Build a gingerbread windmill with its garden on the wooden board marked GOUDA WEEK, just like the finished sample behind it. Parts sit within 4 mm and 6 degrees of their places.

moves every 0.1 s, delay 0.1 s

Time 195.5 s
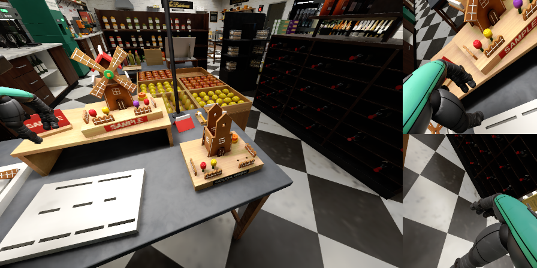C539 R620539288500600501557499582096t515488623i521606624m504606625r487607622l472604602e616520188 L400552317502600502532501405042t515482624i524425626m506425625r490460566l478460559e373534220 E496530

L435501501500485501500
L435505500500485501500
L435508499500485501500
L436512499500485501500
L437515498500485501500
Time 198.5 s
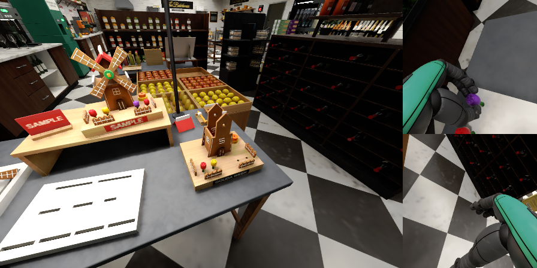C539 R620539288500600501557499582096t515488623i521606624m504606625r487607622l472604602e616520188 L298595315501600503591500459018t515470625i524438626m506436625r490460566l478460559e376541239 E496530

Lt500497499i499502499m500501499
Lt501492497i499503498m500502498r500500499l501500499
Lt501488496i499504498m500504498r500500497l501500497
Lt501488496i499506498m500505498
Lt501489497r500500497l500500498
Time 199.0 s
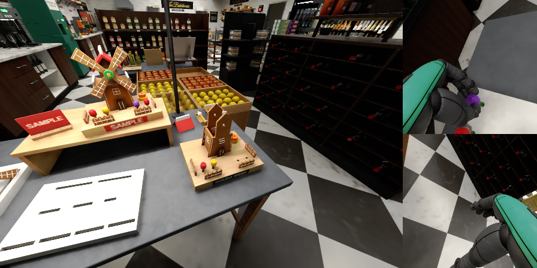C539 R620539288501600501557499582096t515488623i521606624m504606625r487607622l472604602e616520188 L298595315501600503591500459015t515469624i524441626m506438625r490460565l479460558e376541239 E496530

Lm500506498r500500497l500500498
Lr500500497l501499498
Lr500500497l501499498
hold
L500498500r500499497l500500498
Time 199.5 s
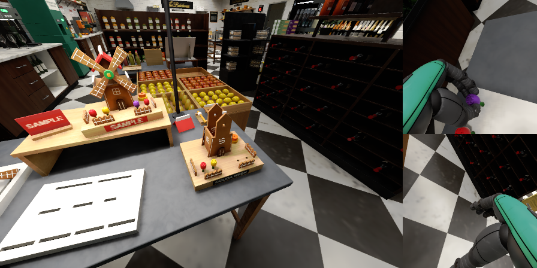C539 R620539288501600501557499582096t515488623i521606624m504606625r487607622l472604602e616520188 L298595315501600503591500459014t515468624i524441626m506438625r490460560l479459554e376541239 E496530

L500490500
L501480500500501500500
L504474498500502500500r499499498l500499499
L508472497500503500500
L518468495500506500500
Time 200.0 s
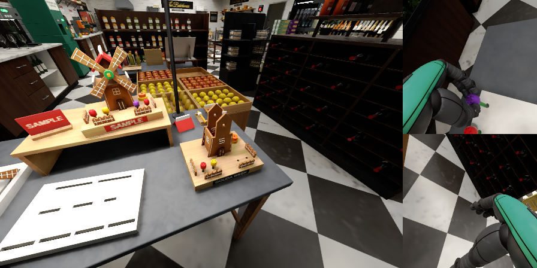C539 R620539288501600501557499582096t515488623i521606624m504606625r487607622l472604602e616520188 L299587314501600503590501457014t515468624i524441626m506438625r490459557l479459552e376539238 E496530

L530464493500510500500t502489497r500498499
L541460492500513500500
L548459493500514499500
L553460495500515499500
L556464497499517499500
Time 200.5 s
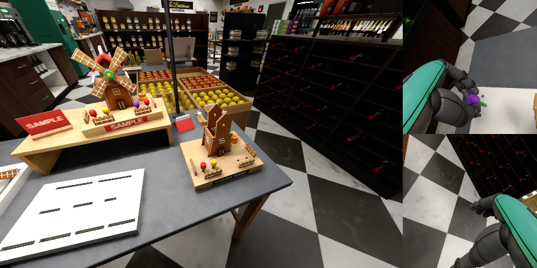C539 R620539288501600501557499582096t515488623i521606624m504606625r487607622l472604602e616520188 L318567311500600504580502440014t515468624i524441626m506438625r490457556l478458551e373536221 E496530

L558469501499518499500e500500484
L560473503499518499500e500502490
L563477506500519499500e500502494
L564480507500520499500
L565484509499520499500
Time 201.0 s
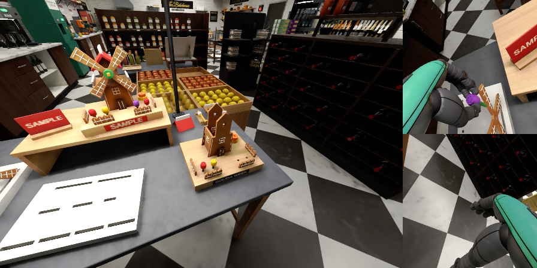C539 R620539288501600501557499582096t515488623i521606624m504606625r487607622l472604602e616520188 L345553311500600503560503420014t515468624i524441626m506438625r490457556l478458551e374535212 E496530

L566487510499520499500
L566490511500521499500
L566492510500521499500
L567494509500521499500
L567496508499521499500
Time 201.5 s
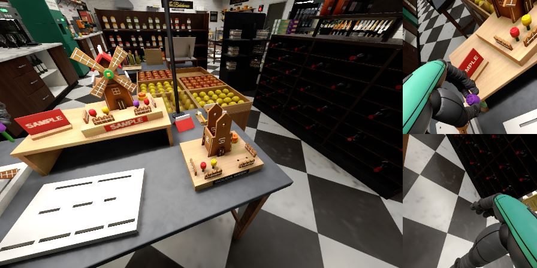C539 R620539288501600501557499582096t515488623i521606624m504606625r487607622l472604602e616520188 L383547316500600503524503403014t515468624i524441626m506438625r490457556l478458551e374534215 E496530

L567497507499521499500
L567498506500521499500
L567499504500521499500
L567500503500521499500e502495527
Re499497499 L567501501500520499500e505493529
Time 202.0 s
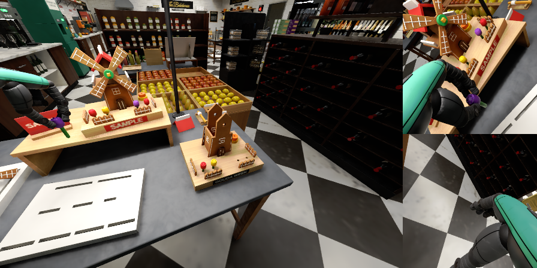C539 R620539288501600501557499582096t515488623i521606624m504606625r487607622l472604602e616520188 L417546319501600502487502401014t515468624i524441626m506438625r490457556l478458551e374533226 E496530

L567501500500520499500e506493532
L567503498500520499500e509495535
L566502498500519499500e512495538
L566504497500519499500e515495539
L566505497500519499500e519494541
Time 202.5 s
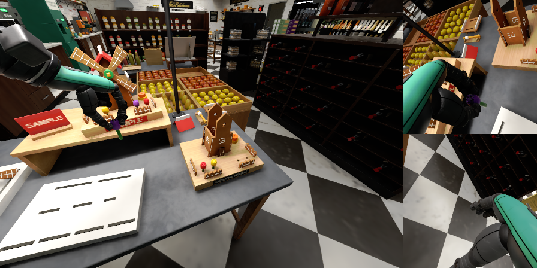C539 R620539288501600501557499582096t515488623i521606624m504606625r487607622l472604602e616519188 L449547319502600501456502410014t515468624i524441626m506438625r490457556l478458551e378530244 E496530

L566505497501518499500
L566507497501518499500
L565509498500517499500
L565511500500517499500e534499540
L564514502501516499500e539499538
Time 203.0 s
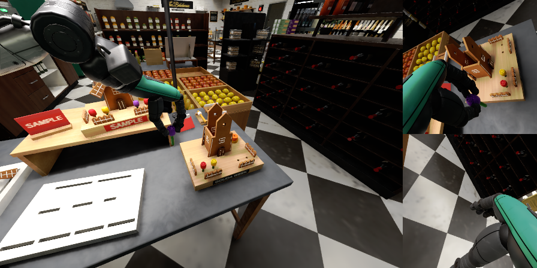C539 R620539288501600501557499582096t515488623i521606624m504606625r487607622l472604602e616519188 L487551317502600500427502432014t515468624i524441626m506438625r490457556l478458551e391528267 E496530

L564516504501515499500e541502535
L562521507501515499500e546507533
L559525512501514499500e547511529
L554531518501513499500e546516524
L549536523501512499500e547519520
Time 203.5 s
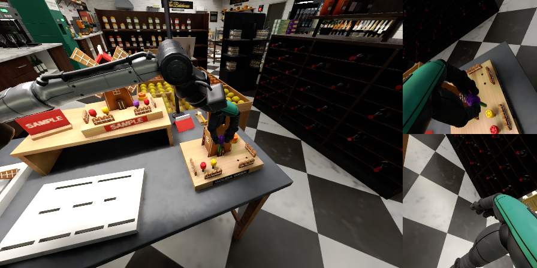C539 R620539288501600501557499582096t515488623i521606624m504606625r487607622l472604602e615519188 L519561321503600500411502455014t515468624i524441626m506438625r490457556l478458551e414529285 E496530

L541538526501509499500e541520514
L532539527501506499500e537521510
L522534526e527519505
L514530522e520515503
L508524515
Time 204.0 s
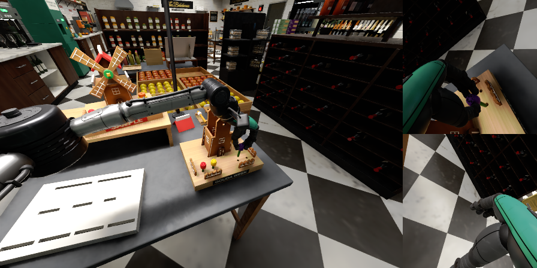C539 R620539288501600501557499582096t515488623i521606624m504606625r487607622l472604602e615520188 L537580333503600499406503466014t515468624i524441626m506438625r490457556l478458551e435539292 E496530

L503518509
L500509505
hold
hold
hold
L500501500
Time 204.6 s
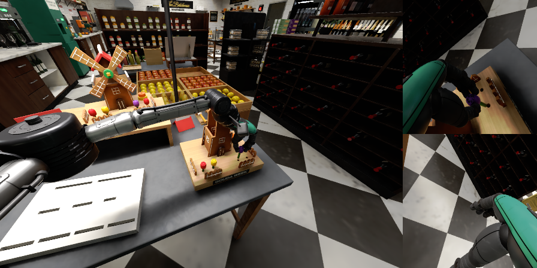C539 R620538288501600501557499582096t515488623i521606624m504606625r487607622l472604602e615519188 L539586337504600500406504466014t515468624i524441626m506438625r490457556l478458551e439543293 E496530

L500502499501500499500
L500502498502500498500t501490498
L500502498502500498500
L500503498
L500504499
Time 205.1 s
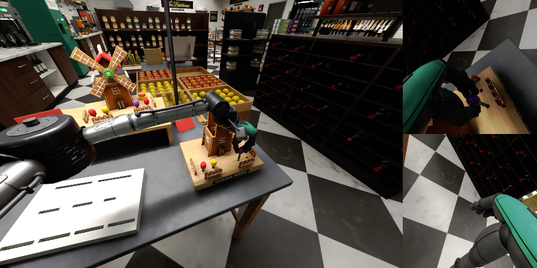C539 R620538288500600501557499582096t515488623i521606624m504606625r487607622l472604602e615519188 L539587336506600502406506466014t515469624i524441626m506438625r490457556l478458551e438543292 E496530

L500504499
L500504500
L500504500
L500504500
L500505499
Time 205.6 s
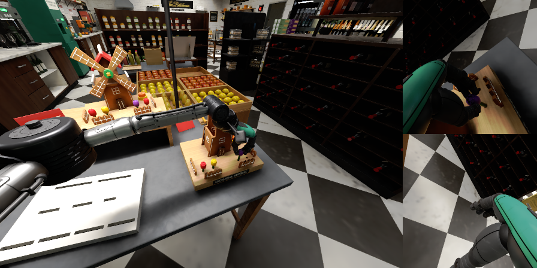C539 R620538288501600501557499582096t515488623i521606624m504606625r487607622l472604602e615519188 L539589336506600502406506465014t515469625i524441626m506438625r490457556l478458551e438544292 E496530

L500505499
L500504500
L500504500
L500504500
L500505500
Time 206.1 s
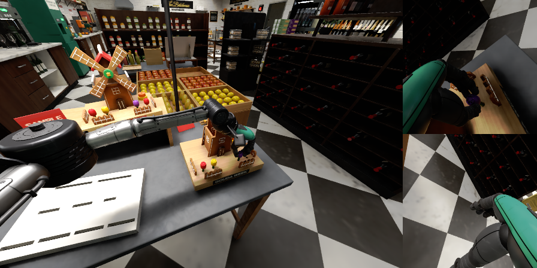C539 R620538288501600501557499582096t515488623i521606624m504606625r487607622l472604602e615519188 L539592336506600502406506465014t515469625i524441626m506438625r490457556l478458551e438546292 E496530

hold
L500500500
hold
L500500500
hold
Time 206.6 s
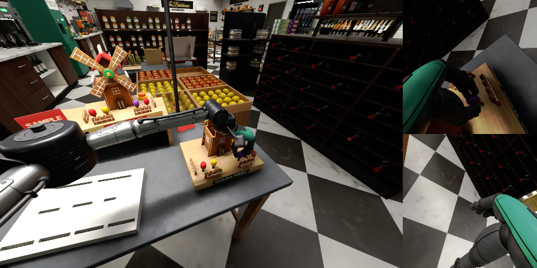C539 R620538288501600501557499582096t515488623i521606624m504606625r487607622l472604602e615519188 L540592336506600502406506465014t515469625i524441626m506438625r490457556l478458551e438546292 E496530

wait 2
Lt501491497i499505498m500505498
Lt500496499i500502499m500502499
Lt500501500i500499500m500499500
Lt500501500
Lt500502500i500498500m500498500
Lt500502500i500497500m500498500
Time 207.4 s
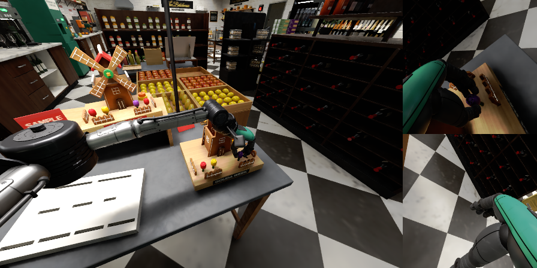C539 R620538288501600501557499582096t515488623i521606624m504606625r487607622l472604602e615519188 L539592336506600502406506465017t515470625i524440625m506437625r490457556l478458551e438546292 E496530

Lt500504500i500495500m500495500r500500501
Lt500505500i500492500m500495500r500501502l500501504
Lt500503500r500502506l500501503
Li499496500r500501503l500502505
Lr500503504l501501504
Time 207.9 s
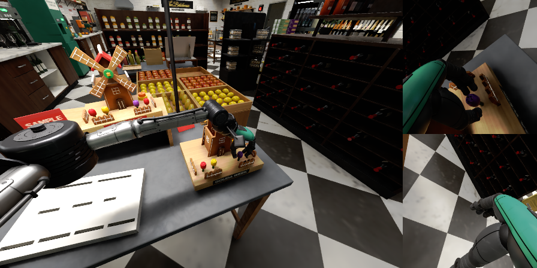C539 R620538288501600501557499582096t515488623i521606624m504606625r487607622l472604602e615519188 L539592336506600502406506465029t515476625i524432625m506431625r490458559l478459554e438546292 E496530

Lr500502504l501501504
Ll500500502
Lr500500502l500500501
Lr500500502l500500501
L500499500t500501500i500499500m500498500r500499501
L500493500t500506500i500494500m500494500r500499501
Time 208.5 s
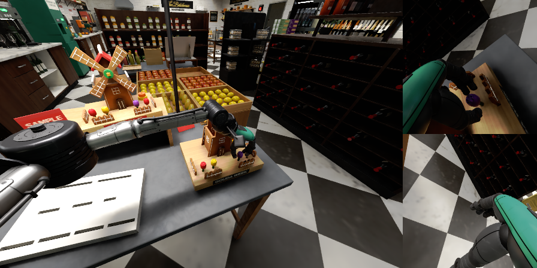C539 R620538288501600501557499582096t515488623i521606624m504606625r487607622l472604602e615519188 L539592336506600502406506465030t515476625i523430625m506431625r490461565l478461559e438546292 E496530

L500485499m500494500
L499480493501499500500
L496479485
L488476476500496500500
L479474470499493500500
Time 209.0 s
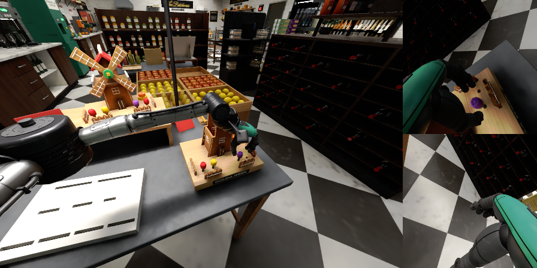C539 R620538288500600501557499582096t515488623i521606624m504606625r487607622l472604602e615519188 L539585333506600503407507465042t515481625i523425625m506425625r490460566l478461560e435543292 E496530

L465474471499490500500e460482490
L452477477499488501500e452483484
L442480486499487501500e448487478
L437482493498487501500e449490473
L435484499498486501500
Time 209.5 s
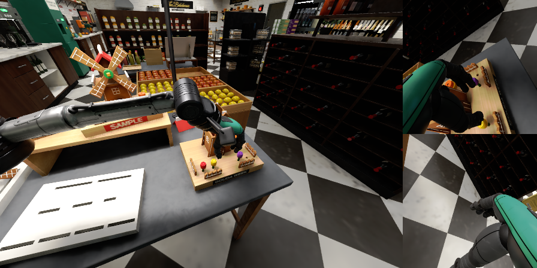C539 R620539288500600501557499582096t515488623i521606624m504606625r487607622l472604602e615520188 L519573321505600504415507448042t515482625i523424625m506425625r490460566l478461560e414535285 E496530

L434486501498486501500
L434488503499486501500
L434488503499485501500
L433489503498484501500e467496458
L433490503498484501500e469496455
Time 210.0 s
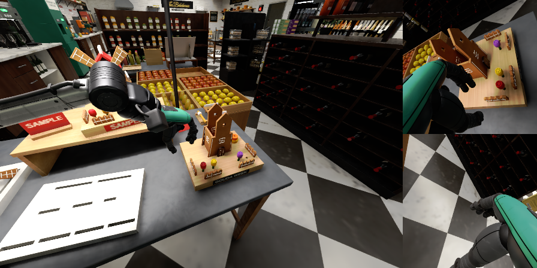C539 R620539288500600501557499582096t515488623i521606624m504606625r487607622l472604602e616520188 L485566321504600504431506428042t515482625i523424625m506425625r490460566l478461560e390534266 E496530

L433490502499484501500
L433491501499484501500
L433491500499484501500
L433492499499483501500
L433492497499483501500
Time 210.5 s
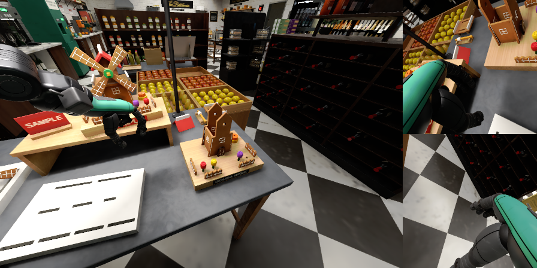C539 R620538288500600501557499582096t515488623i521606624m504606625r487607622l472604602e616519188 L450561322502600504454504411042t515482625i523424625m506425625r490460566l478461560e377533242 E496530

L433493496499483501500
L434494494499483500500
L434495493499483500500
L434497492499484501500
L434498492500484501500
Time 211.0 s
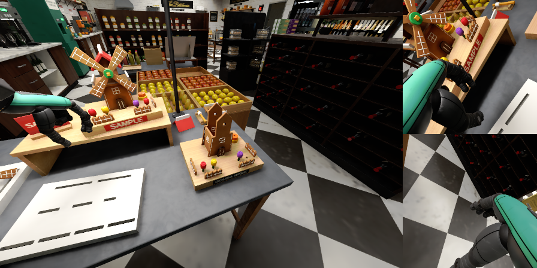C539 R620538288500600501557499582096t515488623i521606624m504606625r487607622l472604602e616519188 L416557319501600503483503401042t515482625i523424625m506425625r490460566l478461560e374534222 E496530

L434499491500484500500
L434500491500484500500e501503479
L434502490499484501500e501506484
L434503490499485501500e502504487
L435505489499486500500
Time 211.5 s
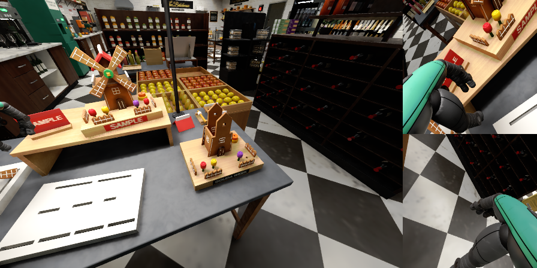C539 R620538288500600501557499582096t515488623i521606624m504606625r487607622l472604602e615519188 L384557315501600503509503400042t515482625i523424625m506425625r490460566l478461560e374536209 E496530

L435507489500486500500
L435508489500486501500
L435510489500487501500
L436512489500488500500
L436514490500488500500
